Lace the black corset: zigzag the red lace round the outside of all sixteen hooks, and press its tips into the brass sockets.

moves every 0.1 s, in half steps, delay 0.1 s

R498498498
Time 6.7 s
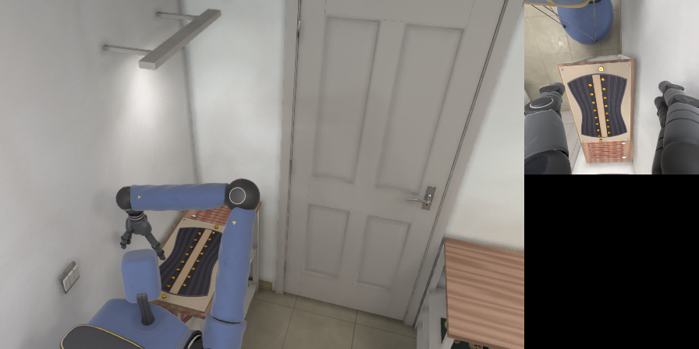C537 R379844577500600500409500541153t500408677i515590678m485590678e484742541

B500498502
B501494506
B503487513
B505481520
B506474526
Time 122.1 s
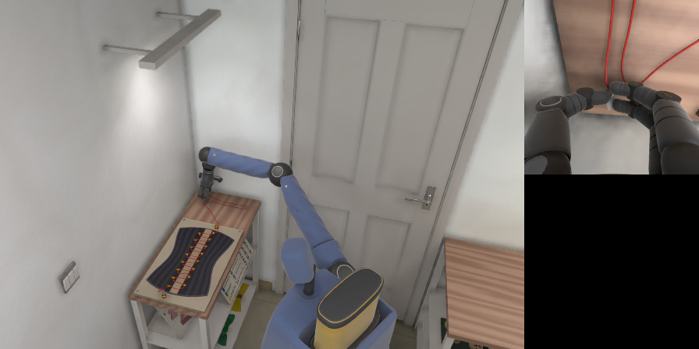C537 R421914754486599504474500403001t500486658i515506660m485512660e524825685

Ri500497499
R501496494502498500500t500505498m500495498
R504490485508488499500t500506497i500496498m500494497
R506486475514478500500
R509482466520472499500t500506497i500496498
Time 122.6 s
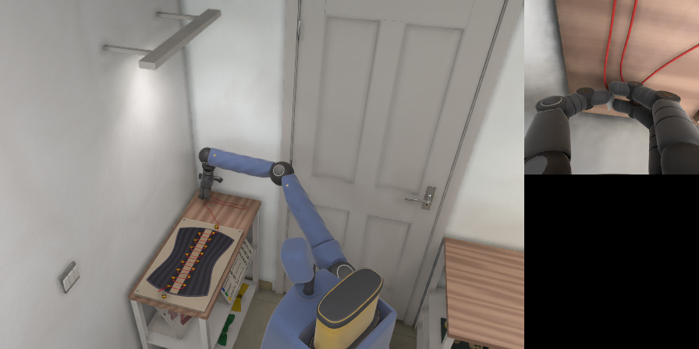C537 R421914752486599507480504402000t500486659i515505660m485512661e526824685

R509482462520468499500t500507496i500496497e544476508
R507482465520468499500i500496498e542488512
R509486466520468499500m500493497e540488510
R509484466520468499500
R509482462518468499500i500496498e538488509
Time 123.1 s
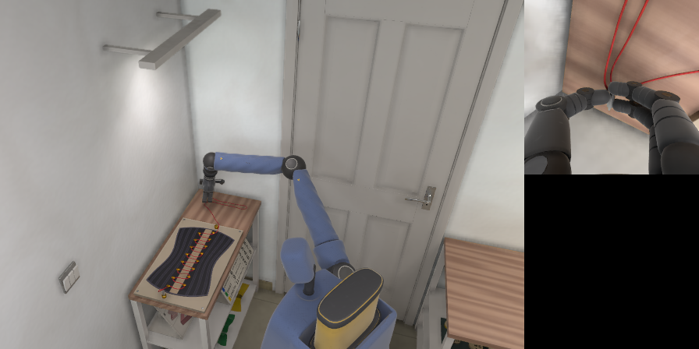C537 R423910744483596522509523403000t500486659i515504659m485512661e539816687

R509482464518468497500t500509495i500495497m500492496e539500515
R509484466520468497500t500507496i500496498m500493496e536500513
R509484466520468499500t500509495i500495497m500492496e537488505
R509482464520468499500t500507496i500497498
R509482466520470499500t500509495i500496498
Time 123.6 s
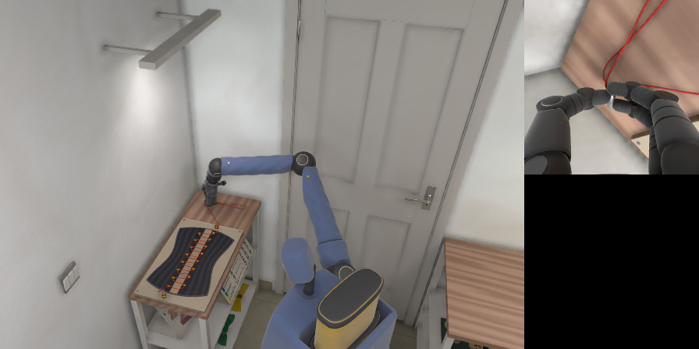C537 R426906735476591533537540416000t500487659i515502658m485513661e551812688

R509484464520470499500t500507496i500498499
R509484466518468499500t500508495i500497499m500491495
R511484466518468497500t500510494i500496498m500489494
R509484466520468497500t500511493i500495497m500488494
R509486466522468497500t500512492i500495497m500487493e534502509
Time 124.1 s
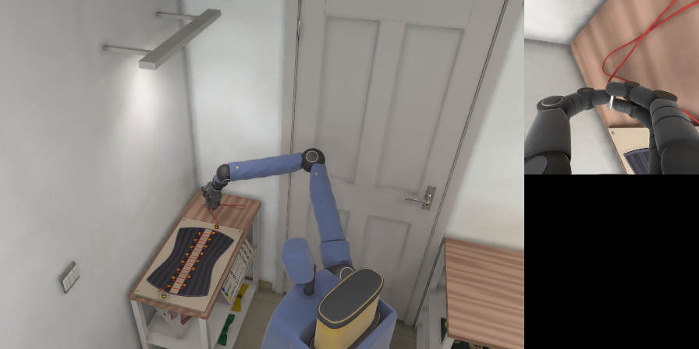C537 R428902727467585541560553439000t500487659i515500658m485513661e561806688

R510488468522470497500t500514491i500494496m500486492e531516516
R510488468523472495500e522508509
R508490469525474492500t500512492i500496497m500487493
R507490467527476490500t500511493i500497498e502502502
R508494469526478486500t500507496i500499500m500490496e495514509
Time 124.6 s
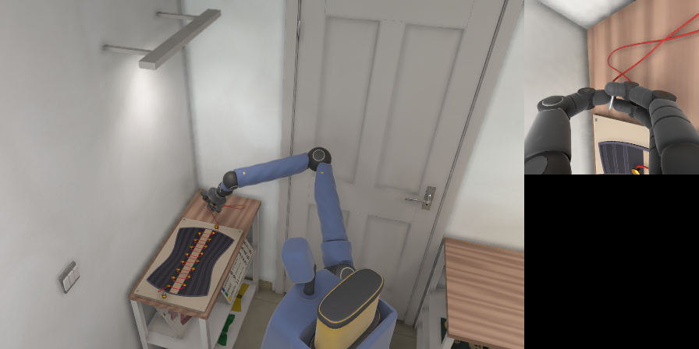C537 R430900719459577549575559470000t500488659i515499657m485513661e568805688

R508498475528480486500t500506496i500500501m500491496e488506502
R506498473528482486500
R508496471530482485500t500507496i500499499
R508496471530482485500
R508498473530482485500
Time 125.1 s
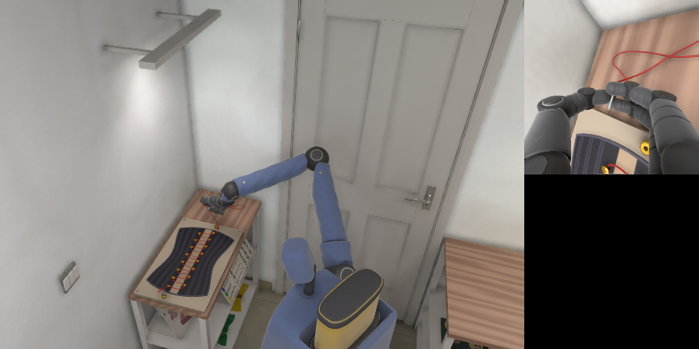C537 R432899712458567561585552501000t500488659i515500658m485513662e566803686

R508498475528482486500
R506496475528482486500e479480481
R506496473530482485500
R508498471530482483500
R508498473530482483500
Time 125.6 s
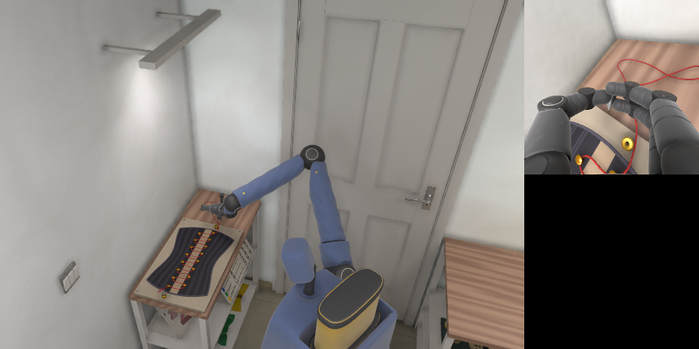C537 R434899706455555570589536528000t500488659i515500658m485513662e560797681

R510498474530482485500
R508498473530482485500
R508498473528482486500
R508498475528482486500e482490485
R508498475530482485500e480490485
